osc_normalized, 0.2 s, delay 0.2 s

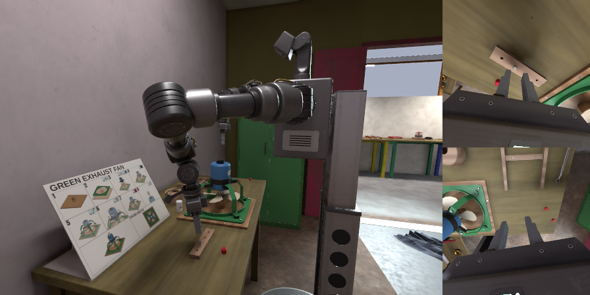R 495 -299 302, 0 0 -100, 27 -96 0, 36. L 365 323 73, -13 -7 -99, 46 -89 1, 24. Base. Camera 51 950 459, 34 -93 -14, -94 -34 0

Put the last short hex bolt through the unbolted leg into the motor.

[0.000, 0.000, 0.000, 0.000, 0.000, 0.000, 0.34, -0.006, -0.002, -0.014, -0.001, -0.002, 0.029, 0.57, 0.000, 0.000, 0.000]
